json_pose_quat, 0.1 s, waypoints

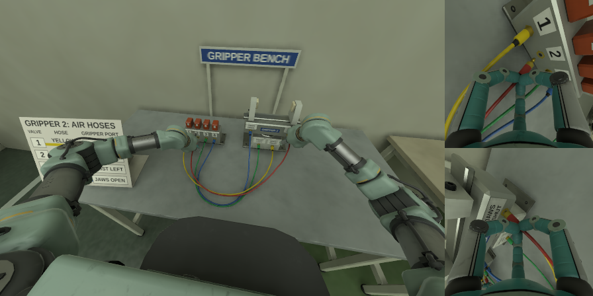R 652 -222 130, 61 0 -79, -79 0 -61, 1, tips 0 -7 130, 9 3 135, -9 3 135. L 629 242 45, 61 -3 -79, 79 -5 61, 1, tips 0 8 131, 8 -2 135, -9 -2 135. Base. Camera 104 12 612, 68 10 -73, 15 -99 0
{"right": {"position": [0.652, -0.222, 0.130], "rotation": [0.228, -0.669, 0.669, -0.230], "gripper": 0.001, "thumb": [0.000, -0.007, 0.130], "index": [0.009, 0.003, 0.135], "middle": [-0.009, 0.003, 0.135]}, "left": {"position": [0.629, 0.242, 0.045], "rotation": [0.233, 0.690, 0.649, 0.221], "gripper": 0.001, "thumb": [0.000, 0.008, 0.131], "index": [0.008, -0.002, 0.135], "middle": [-0.009, -0.002, 0.135]}, "base": [0.000, 0.000, 0.000]}

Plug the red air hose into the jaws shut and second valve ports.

{"right": {"position": [0.655, -0.223, 0.129], "gripper": 0.000, "thumb": [0.000, -0.004, 0.128], "index": [-0.007, -0.004, 0.122], "middle": [0.009, -0.004, 0.121]}, "left": {"position": [0.626, 0.243, 0.044], "rotation": [0.232, 0.687, 0.651, 0.222], "gripper": 0.000, "thumb": [0.000, 0.005, 0.129], "index": [-0.006, 0.004, 0.125], "middle": [0.005, 0.003, 0.125]}}
